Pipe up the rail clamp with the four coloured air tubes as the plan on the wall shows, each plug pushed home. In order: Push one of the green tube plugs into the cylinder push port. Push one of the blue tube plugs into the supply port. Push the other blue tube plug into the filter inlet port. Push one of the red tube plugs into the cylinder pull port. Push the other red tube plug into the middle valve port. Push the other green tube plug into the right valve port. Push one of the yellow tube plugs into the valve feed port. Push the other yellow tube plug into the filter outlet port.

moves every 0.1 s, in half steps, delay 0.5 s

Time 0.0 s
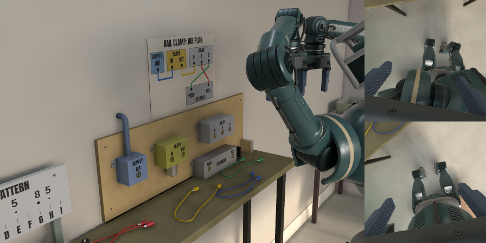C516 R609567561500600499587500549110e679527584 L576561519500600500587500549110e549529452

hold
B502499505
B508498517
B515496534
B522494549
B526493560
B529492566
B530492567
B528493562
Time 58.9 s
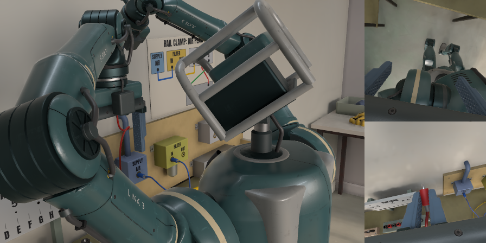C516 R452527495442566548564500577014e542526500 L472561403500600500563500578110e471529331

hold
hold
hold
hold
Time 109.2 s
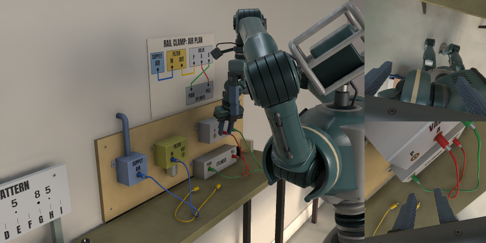C516 R539620617490594533596500529031e617560615 L543561487500600500563500577110e541529415

R495604485498540502500
R501594494498532500500
R501578496500524500500
R500556498500518502500
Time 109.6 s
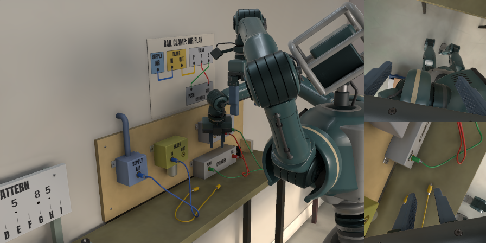C516 R531632600505594534599499486031e597563606 L543561487500600500563500577110e541529415

R500536498500512502500
R500518500
R500506500
hold
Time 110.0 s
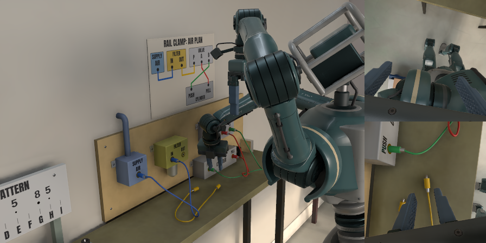C516 R531652597514594531592499461031e590575604 L543561487500600500563500577110e541529415

hold
R503510508500502500500
R506522513500506500500
R509536519500508498500
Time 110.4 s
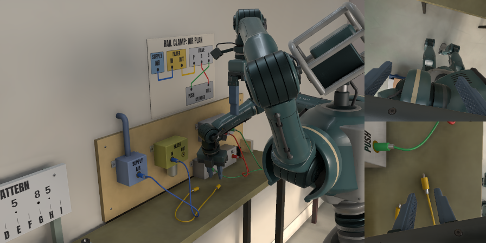C516 R530657597515594531590500456031e589578603 L543561487500600500563500577110e541529415

R511542520500506500500
R509542515500504500500
R505536507e498514498
R500526502
R500516500
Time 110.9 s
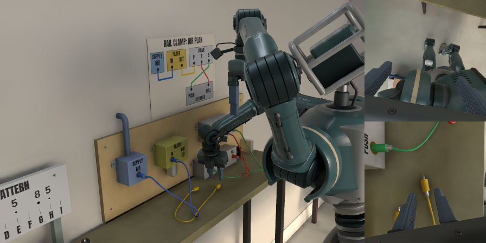C516 R531661599516594530589500453031e589580604 L543561487500600500563500577110e541529415

R500512500
R500508500
hold
hold
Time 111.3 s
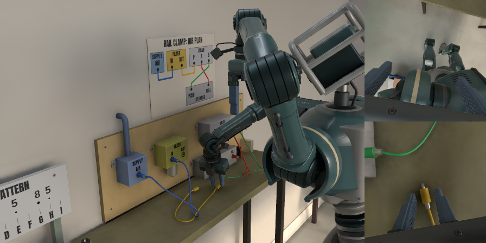C516 R533669602517594530587500451031e588584604 L543561487500600500563500577110e541529415

R500502500500500500469
R500500500
hold
hold
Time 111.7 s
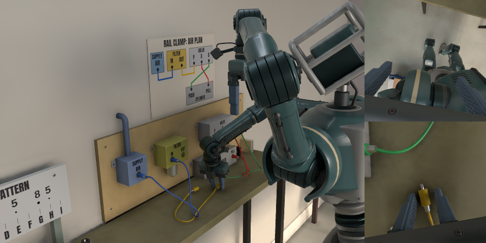C516 R533671602517594530587500451031e588585604 L543561487500600500563500577110e541529415

hold
hold
hold
hold
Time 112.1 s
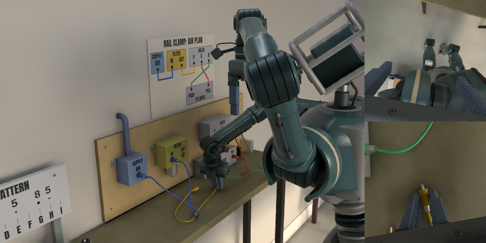C516 R533671602517594530587500451014e588585604 L543561487500600500563500577110e541529415

R500472500
R502444498500498500500
R511418490500490500500
R519404481500478500500
R528400471500466500500
R535402464500460500500
R538404461502456502500
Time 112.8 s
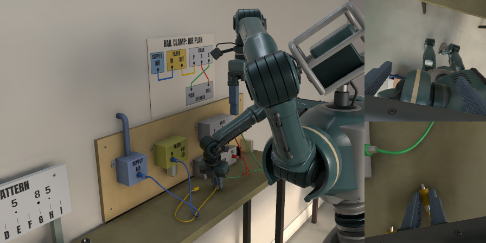C516 R533667602517594530587500451014e589581605 L543561487500600500563500577110e541529415

R538406461505454503500e554432505
R538406461507454505500
R538406459507454507500
R536406460510452509500
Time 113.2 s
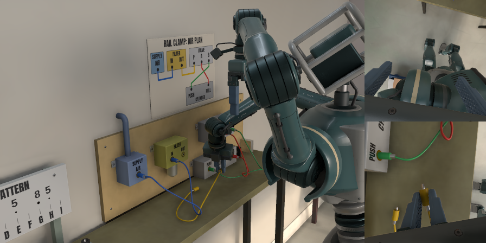C516 R538647597510594533595501470014e598567608 L543561487500600500563500577110e541529415

R536406460512452508500
R536404460514454510500
R536404460516456510500e561458490
R536404460518458509500e559460486
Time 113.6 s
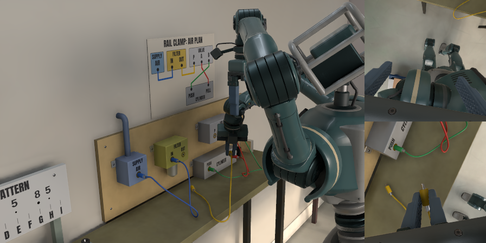C516 R546626588494593537600505504014e611554610 L543561487500600500563500577110e541529415

R536404460519458507500e554466485
R536404462523460504500e552468483
R534412470523464502500e546476484
R515456508516470497500e540508508
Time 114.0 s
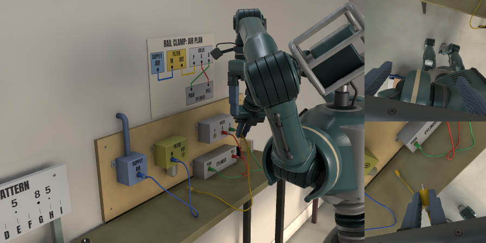C516 R554605580473588540591510540014e625544609 L543561487500600500563500577110e541529415

R494506548507478493500
R478544573498488490500
R471562580492496489500
R469570580490500489500
